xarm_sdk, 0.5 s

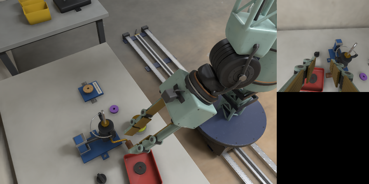R 798 179 968, 64 -15 -75, -23 -97 -1, 48. Camera 924 438 1582, -28 -53 -80, -88 47 0
arm.set_servo_cartesian([797.5, 178.6, 968.5, -179.5, -41.4, -13.9])
arm.set_gripper_position(231)

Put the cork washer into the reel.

arm.set_servo_cartesian([807.7, 69.9, 1032.6, -180.0, -41.6, -21.1])
arm.set_gripper_position(299)
